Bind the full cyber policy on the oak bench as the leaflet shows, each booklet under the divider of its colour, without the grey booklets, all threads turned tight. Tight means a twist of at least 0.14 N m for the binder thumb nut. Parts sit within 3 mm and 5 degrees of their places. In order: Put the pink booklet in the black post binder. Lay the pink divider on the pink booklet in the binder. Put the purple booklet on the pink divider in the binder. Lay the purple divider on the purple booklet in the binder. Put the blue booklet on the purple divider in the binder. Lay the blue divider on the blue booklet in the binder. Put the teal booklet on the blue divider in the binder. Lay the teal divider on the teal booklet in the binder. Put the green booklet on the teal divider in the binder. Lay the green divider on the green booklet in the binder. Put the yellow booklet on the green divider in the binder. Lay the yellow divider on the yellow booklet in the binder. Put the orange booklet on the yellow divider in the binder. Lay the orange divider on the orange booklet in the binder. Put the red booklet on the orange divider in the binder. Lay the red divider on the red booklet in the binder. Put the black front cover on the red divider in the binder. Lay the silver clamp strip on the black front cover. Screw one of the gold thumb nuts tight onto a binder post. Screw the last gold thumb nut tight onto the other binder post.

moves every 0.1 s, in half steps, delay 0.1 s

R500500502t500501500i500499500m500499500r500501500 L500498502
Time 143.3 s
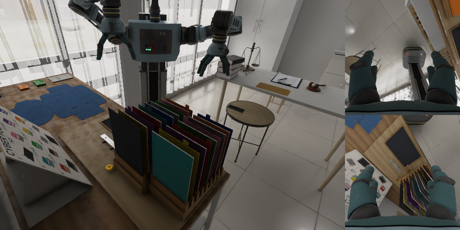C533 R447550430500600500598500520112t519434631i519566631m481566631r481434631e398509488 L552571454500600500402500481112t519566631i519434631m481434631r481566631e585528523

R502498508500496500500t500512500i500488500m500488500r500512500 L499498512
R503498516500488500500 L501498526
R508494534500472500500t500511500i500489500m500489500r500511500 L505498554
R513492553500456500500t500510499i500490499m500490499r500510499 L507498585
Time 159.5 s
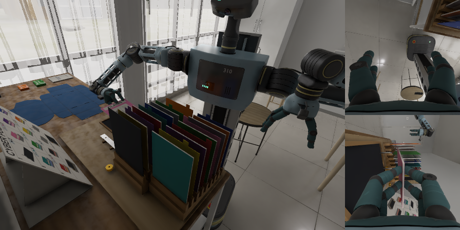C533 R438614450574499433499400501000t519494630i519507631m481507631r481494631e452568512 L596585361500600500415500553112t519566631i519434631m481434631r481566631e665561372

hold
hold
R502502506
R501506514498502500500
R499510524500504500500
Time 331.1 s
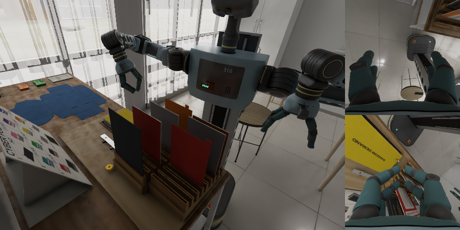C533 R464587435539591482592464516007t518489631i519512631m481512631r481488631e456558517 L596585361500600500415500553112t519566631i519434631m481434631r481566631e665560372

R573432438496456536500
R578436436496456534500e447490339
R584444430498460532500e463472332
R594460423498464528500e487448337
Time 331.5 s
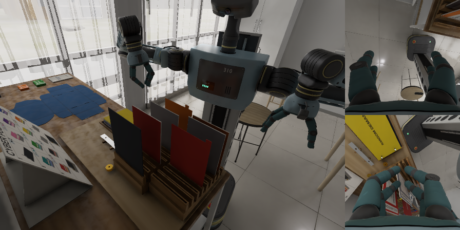C533 R476575424521597489590485541007t518489631i519512631m481512631r481488631e443560493 L596585361500600500415500553112t519566631i519434631m481434631r481566631e665560372

R607478414499470522500e508432344
R613492406499476518500e528420357
R617500402497480516500e548424356
R618504400497480516500e564432359
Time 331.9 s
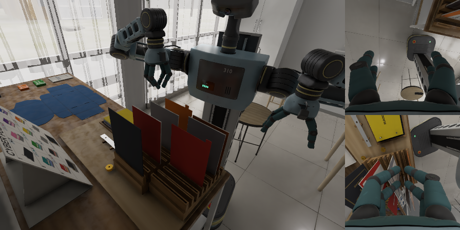C533 R493570409507599492582499558007t518489631i519512631m481512631r481488631e443549464 L596585361500600500415500553112t519566631i519434631m481434631r481566631e665560372

R620506400497480516500e581432368
R620506400497482516500e597440377
R618508400495482514500e608454386
R609518408495484512500
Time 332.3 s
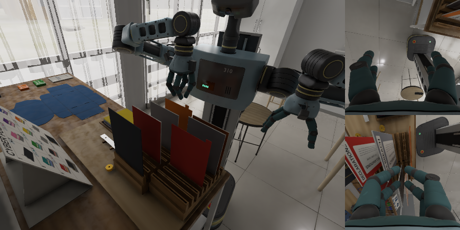C533 R513570391497600492574507567007t518488631i519512631m481512631r481488631e456536440 L596586361500600500415500553112t519566631i519434631m481434631r481566631e665560372

R595532419495486510500
R571548440496490506500
R544556462
R523556479
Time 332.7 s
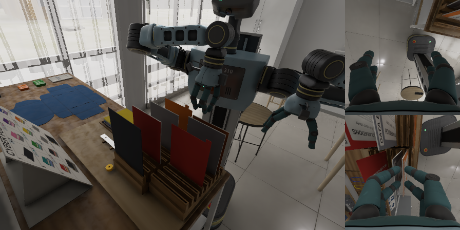C533 R530575376491599491567513573007t518488631i519512631m481512631r481488631e473533424 L597586361500600500415500553112t519566631i519434631m481434631r481566631e665560372

R506548492498500500500
R502538498
R500526502
R500514502
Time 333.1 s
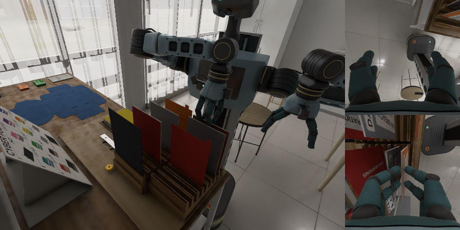C533 R533584373490599490566514574007t518488631i519512631m481512631r481488631e475537421 L596585361500600500415500553112t519566631i519434631m481434631r481566631e665560372

hold
hold
hold
hold
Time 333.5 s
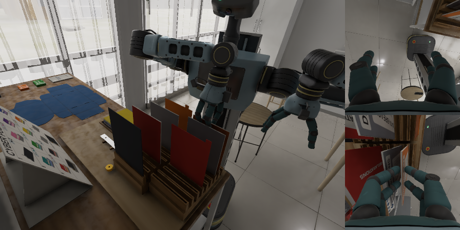C533 R533586373490599490566514574007t518488631i519512631m481512631r481488631e475537421 L596586361500600500415500553112t519566631i519434631m481434631r481566631e665561372

hold
R498500504
R498500506
hold
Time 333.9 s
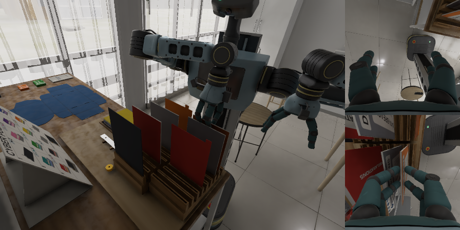C533 R533586373490599490566514574007t518488631i519512631m481512631r481488631e475537421 L596586361500600500415500553112t519566631i519434631m481434631r481566631e665561372

hold
hold
Rt500505500i500496500m500495500r500504500
hold
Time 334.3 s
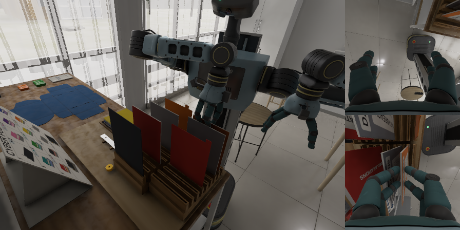C533 R533586373490599490566514574007t518489631i519512631m481512631r481488631e475537421 L596586361500600500415500553112t519566631i519434631m481434631r481566631e665561372

Ri500496500r500504500
Rt500499500i500498500m500501500r500505500
Rt500505498i500493497m500493497r500506497
Rt500514492i500480489m500479488r500520489
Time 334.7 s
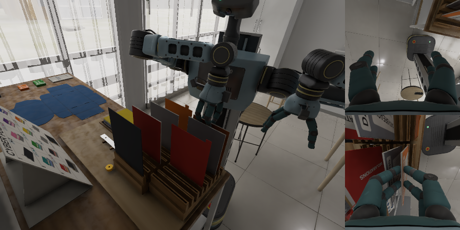C533 R533586373490599490566514574002t518491631i519509631m481510631r481492631e475537421 L596586361500600500415500553112t519566631i519434631m481434631r481566631e665561372

Rt500523487i500469479m500467478r500530479
Rt500523485i500466476m500465475r500532476
Rt500522486i500467477m500466476r500532477
R498488504500500498500
R498474504502500496500t500522487
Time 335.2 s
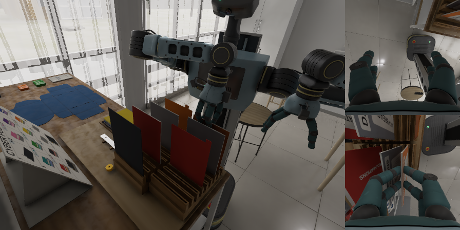C533 R533586373491599490566514574000t518494630i519507630m481507630r481493630e475538421 L596586361500600500415500553112t519566631i519434631m481434631r481566631e665561372

R494450504504500494500
R487434509506500492500
R466434528503500488500
R443446553499500486500
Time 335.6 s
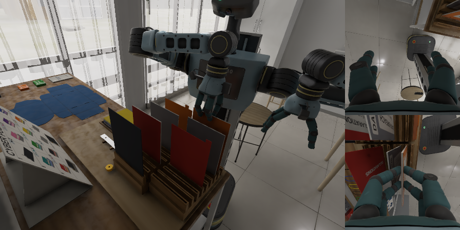C533 R532577374495600493566509574000t518494630i519507630m481507630r481493630e474536422 L596586361500600500415500553112t519566631i519434631m481434631r481566631e665561372

R416462578493500484500
R397476593489500483500
R388484602485500481500
R386488604485500483500
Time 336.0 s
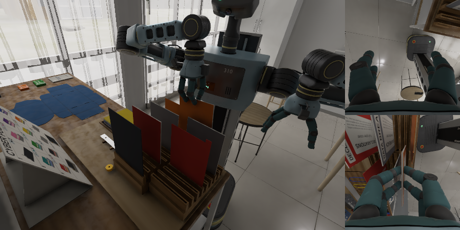C533 R518571387505599487567506574000t518494630i519507630m481507630r481493630e459537436 L596585361500600500415500553112t519566631i519434631m481434631r481566631e665561372

R386488604485500483500
R386488604487500483500
R386488604487500481500
R386488604487500481500
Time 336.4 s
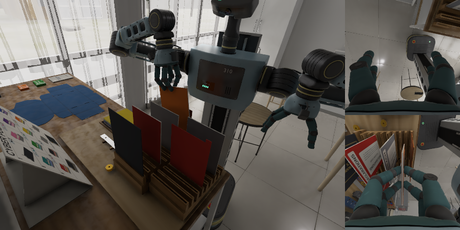C533 R498569404516596476568507573000t518494630i519507630m481507630r481493630e444547464 L596585361500600500415500553112t519566631i519434631m481434631r481566631e665561372

R386488604487500483500
R386488604487500483500
R386488604485500483500
R388488604485502483500
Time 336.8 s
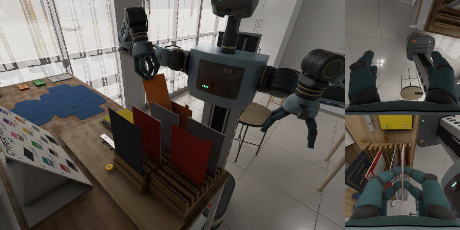C533 R478566422527591468568506573000t518494630i519507630m481507630r481493630e445557498 L596585361500600500415500553112t519566631i519434631m481434631r481566631e665561372

R392492600487502481500e566530608
R399496591489504479500e554524575
R418508570495506474500e537518548
R439522547504512468500e524508529
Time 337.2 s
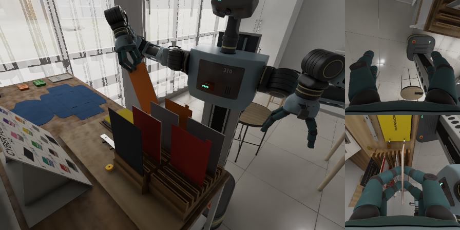C533 R460565439537584460570503571000t518494630i519507630m481507630r481493630e457562519 L596585361500600500415500553112t519566631i519434631m481434631r481566631e665561372

R459534526510516462500e513502515
R471542512514518459500e506500508
R476546507516520457500e502500504
R478546507516520457500
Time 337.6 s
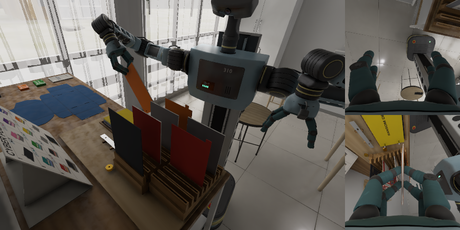C533 R453571443552575460575483564000t518494630i519507630m481507630r481493630e461563523 L596585361500600500415500553112t519566631i519434631m481434631r481566631e665560372

R480546507516520457500
R480546507516520457500
R480546505516520455500
R480546505516522455500
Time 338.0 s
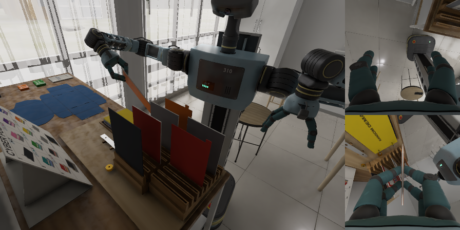C533 R449579444567563459573456552000t518494630i519507630m481507630r481493630e461563523 L596585361500600500415500553112t519566631i519434631m481434631r481566631e665560372

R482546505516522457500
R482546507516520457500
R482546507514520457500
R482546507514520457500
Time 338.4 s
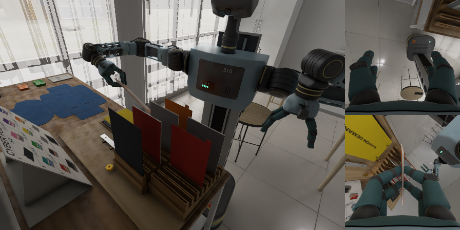C533 R445587445576547456563432538000t518494630i519507630m481507630r481493630e459562522 L596585361500600500415500553112t519566631i519434631m481434631r481566631e665560372

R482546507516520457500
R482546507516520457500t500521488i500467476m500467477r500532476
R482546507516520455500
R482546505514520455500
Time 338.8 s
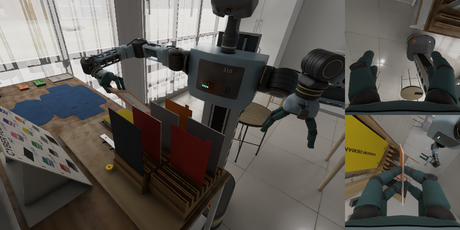C533 R442595446581529449546414524000t518494630i519507630m481507630r481494630e457563519 L596585361500600500415500553112t519566631i519434631m481434631r481566631e665560372

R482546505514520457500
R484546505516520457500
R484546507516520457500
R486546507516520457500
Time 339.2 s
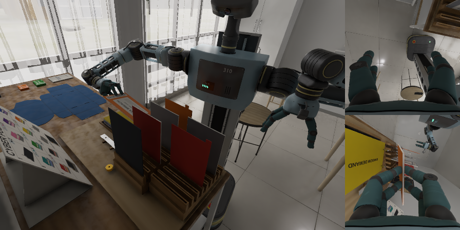C533 R438603446580512442522403511000t518494630i519507630m481507630r481494630e454564515 L596585361500600500415500553112t519566631i519434631m481434631r481566631e665560372

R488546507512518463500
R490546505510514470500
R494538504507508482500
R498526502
